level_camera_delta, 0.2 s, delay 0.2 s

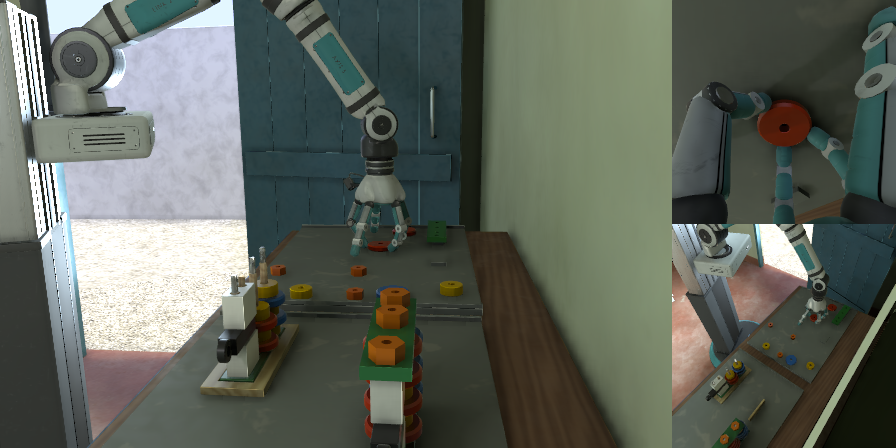R 86 332 1301, 0 100 0, 97 0 -24, 52, tips 0 -34 146, 103 -34 138, 20 28 146, -19 27 146, -103 -34 138. Base. Camera 358, -1 22 98, 100 3 0

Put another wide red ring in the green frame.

R490461475500500500485t500507498i494502504m496495498r503496498l509503506 B500500500
